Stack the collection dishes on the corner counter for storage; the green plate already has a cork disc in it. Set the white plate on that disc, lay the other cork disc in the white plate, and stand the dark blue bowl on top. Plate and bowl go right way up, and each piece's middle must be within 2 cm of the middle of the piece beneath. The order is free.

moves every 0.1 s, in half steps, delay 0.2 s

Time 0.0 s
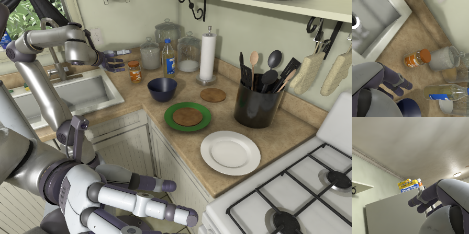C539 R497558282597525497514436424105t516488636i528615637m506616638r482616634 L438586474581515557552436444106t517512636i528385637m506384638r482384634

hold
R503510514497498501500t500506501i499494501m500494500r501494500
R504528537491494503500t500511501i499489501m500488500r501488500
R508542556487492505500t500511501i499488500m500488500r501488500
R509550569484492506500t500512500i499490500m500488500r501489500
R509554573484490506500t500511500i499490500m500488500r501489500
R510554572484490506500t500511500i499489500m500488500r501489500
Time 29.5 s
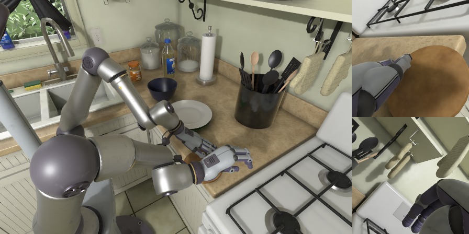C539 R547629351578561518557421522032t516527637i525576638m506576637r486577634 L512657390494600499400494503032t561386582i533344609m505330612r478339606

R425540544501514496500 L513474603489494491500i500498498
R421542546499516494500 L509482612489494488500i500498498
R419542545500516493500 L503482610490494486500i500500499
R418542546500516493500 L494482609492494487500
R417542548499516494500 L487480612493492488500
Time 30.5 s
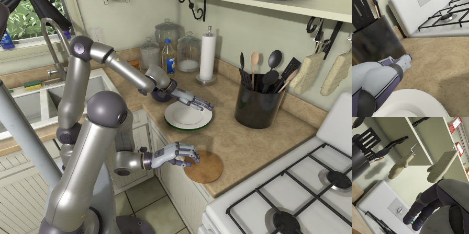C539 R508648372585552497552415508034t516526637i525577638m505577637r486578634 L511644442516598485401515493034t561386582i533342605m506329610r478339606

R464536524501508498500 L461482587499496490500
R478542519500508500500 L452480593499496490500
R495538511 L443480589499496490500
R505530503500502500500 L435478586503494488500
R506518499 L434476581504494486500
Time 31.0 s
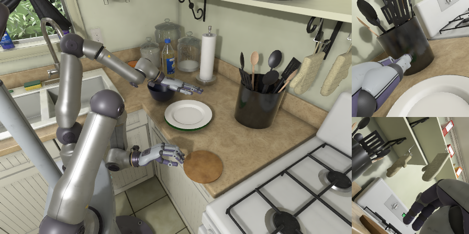C539 R498659379586549490550413504034t516526637i525577638m506577637r486578634 L499639468528595487405527487034t561386582i533342605m506329610r478339606

R502506501 L428478579506494487500
L420476572508492488500
L418476565509492489500
L414476560511494491500
L409476552510494492500
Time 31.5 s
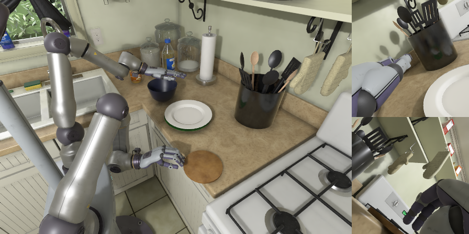C539 R499661379586549490550413503034t516526637i525577638m506577637r486578634 L481632487540591494409539483034t561386582i533342605m505329610r478339606

L412474542512494493500
L416476532512494493500
L429480522511494495500
L448486516508496498500
L474492507
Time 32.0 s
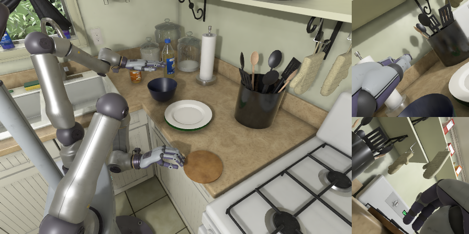C539 R499661379586550490550413503034t516526637i525577638m506577637r486578634 L457625499548588507414548483034t561386582i533342605m505329610r478339606

L492498502
L500500500
hold
hold
hold
hold
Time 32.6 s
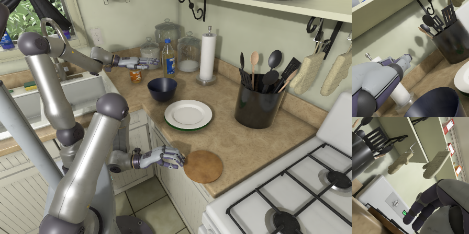C539 R499661379586550490550413503034t516526637i525577638m506577637r486578634 L452624501548587509414549483034t561386582i533342605m505329610r478339606

L501502503
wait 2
Lm500501501r500499499
Lt505503501i500502503
Lt521523514i498512513m500509509r500501502
Lt522554535i497522521m500526520r501510511
Lt496583548i496537526m500540523r503526521
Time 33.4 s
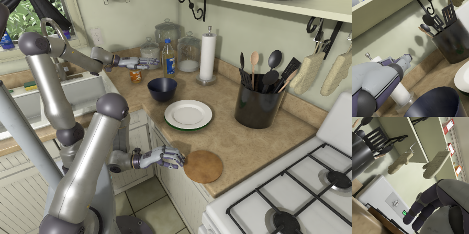C539 R499661379586550490550413503034t516526637i525577638m505577637r486578634 L452624501548587509414549483035t564388583i533343607m506330611r478339605

Lt448597542i497527518m500538517r504536523
Lt439570522m500525508
Lt454541503i499508504m500515503r502516507
Lt481518497r501510503
Lt491509498
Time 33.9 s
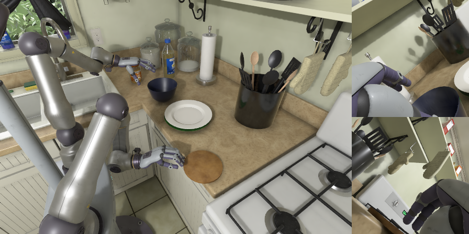C539 R499661379586550490550413503034t516526637i525577638m505577637r486578634 L452624501548587509414549483106t526504638i529381636m505380638r482377632

R510500499 Lm500502500
R527500499
R538500497 Lt499500500
R538500497
R531500497
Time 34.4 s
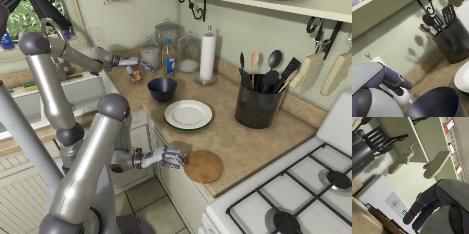C539 R503661379586550490550414503034t516526637i525577638m505577637r486578634 L452624501548587509414549483106t517513635i528385637m506384638r482384634

R527500496
R517500500
R507500500
hold
hold
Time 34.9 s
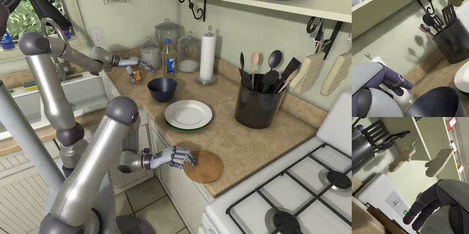C539 R510661378586550490550414503034t516526637i525577638m506577637r486578634 L452624501548587509414549483106t516513635i528385637m506384638r482384634

Rt500503500i500497500m500497500r500496500 Lt500495502i500503501m500503500r500504500
Rt500505500i500496500m500496500r500495500 Lt500489502i499509501m500509500r501509500
Rt500505500i500496500m500496500r500494500 Lt500487501i499511501m500511500r501512500
Rt500504500i500496500m500496500r500494500 Li499511500m500511500r501512500
Rt500504500i500496500m500496500r500495500 Li499510500m500511500r501512500
Rt500504500i500496500m500496500r500494500 Li499510499m500511499r501512500
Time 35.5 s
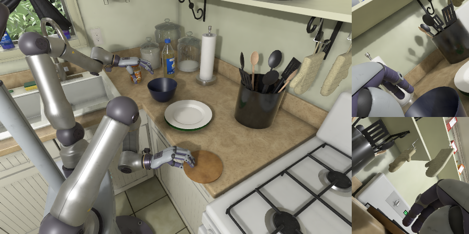C539 R510661378586550490550413503025t517531637i524572638m505572637r486571634 L452624501548587509414549483087t516500639i527397638m506396638r483396634

Rt500504500i500496500m500496500r500495500 Lt500497498i499510499m500512499r501512500
Rt500504500i500496500m500496500r500494500 Lt500491500i499510500m500512500r501512500
Rt500505500i500496500m500496500r500494500 Lt500489500i499512500m500512500r501512500
Rt500502500i500496500m500496500r500494500 Lt500489500i499512500m500512500r501510500
Rt500499500i500501500m500496500r500495500 Lt500490500i500505500m500505500r500505500
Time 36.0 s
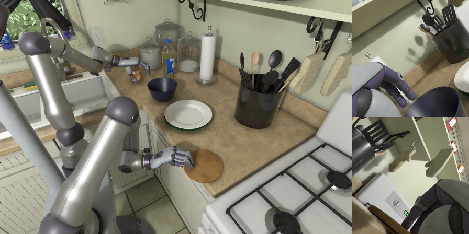C539 R510661378586549490550413503013t517536637i524566638m505566637r487562634 L452624501548587509414549483060t517490637i526413638m506414638r485415634

Ri500501500m500496501r500499500 Lt500490500i500505500m500504500r500503500
Rt500507498i500497499m500501500 Lt500500499i500501500m500501500
Rt501515496i499492498m500500499r500501500 Lt500496499i500506499m500504499
Rt501520494i499489497m500497498r500500499 Lt500497500i500501500m500501500
Rt501518494i499489496m500494497r500498499 Lt500495500
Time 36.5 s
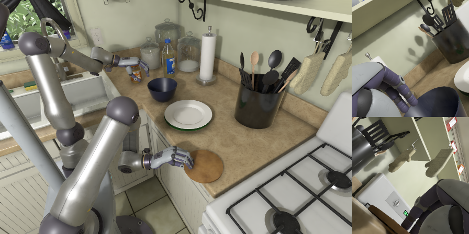C539 R510661378586549490550413503011t517537637i524565638m506564638r487560635 L452624501548587509414549483042t517481636i525422638m505422637r486422634

Ri499488496r500496498 Lt500499500i500499500
Rr500495498 Lt500493499i500504499m500502500
Lt500498500i500500501m500499500
Lt500496500i500502500m500501500
Lt500502500i500498500m500499500
Lt500501500
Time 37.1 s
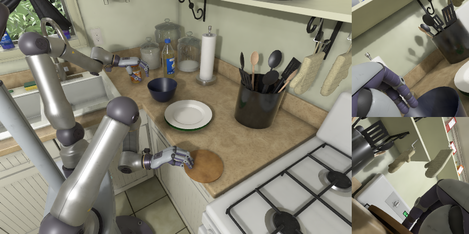C539 R510660378587549490549413504009t517539636i524565638m506564637r487560634 L452624501548587509414549483034t517474636i525424638m505423638r486422634

Li500498500
hold
hold
L499498497
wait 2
R502496501
R502478501500500500500
R499454504499498497500 L502502501
